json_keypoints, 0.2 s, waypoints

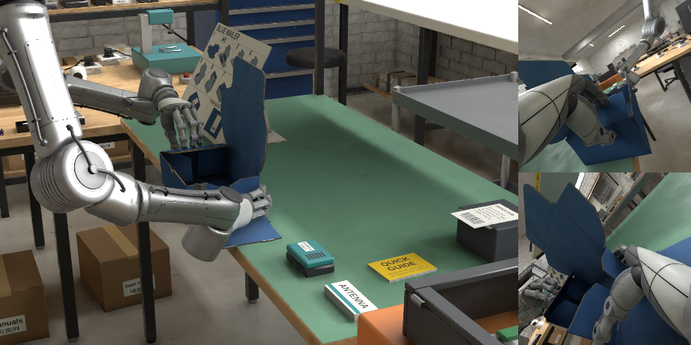R 482 -82 821, -3 100 -7, 100 3 -5, 104, tips 6 -40 114, 25 141 113, 6 143 112, -12 143 108. L 460 115 870, 0 -59 -81, -17 80 -58, 53, tips 13 -14 133, 27 -80 136, 7 -87 135, -11 -86 131. Base. Camera -52 -1641 1477, 35 87 -35, 93 -38 -2
{"right": {"points": [485.5, -201.3, 829.4, 420.2, -83.3, 823.6, 543.7, -80.0, 817.5], "thumb": [5.7, -39.5, 114.4], "index": [24.8, 140.9, 113.0], "middle": [6.2, 143.0, 112.1], "ring": [-12.0, 143.4, 107.7]}, "left": {"points": [460.2, 185.4, 967.5, 453.7, 144.5, 849.1, 466.5, 85.9, 891.4], "thumb": [12.6, -13.9, 133.4], "index": [26.8, -80.4, 135.7], "middle": [6.7, -86.5, 135.2], "ring": [-11.2, -86.5, 131.3]}, "base": [0.0, 0.0, 0.000]}

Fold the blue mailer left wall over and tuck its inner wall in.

{"right": {"points": [483.9, -199.8, 825.6, 420.9, -80.5, 822.9, 544.4, -79.5, 816.3], "thumb": [5.7, -37.5, 115.4], "index": [24.8, 141.4, 112.0], "ring": [-12.9, 143.6, 107.5]}, "left": {"points": [460.2, 160.7, 970.6, 454.6, 143.8, 846.6, 460.0, 77.9, 876.5], "thumb": [12.6, -16.1, 134.4], "index": [27.7, -82.9, 135.7], "middle": [6.4, -88.2, 135.5], "ring": [-11.2, -85.8, 131.3]}, "base": [0.0, 0.1, 0.000]}
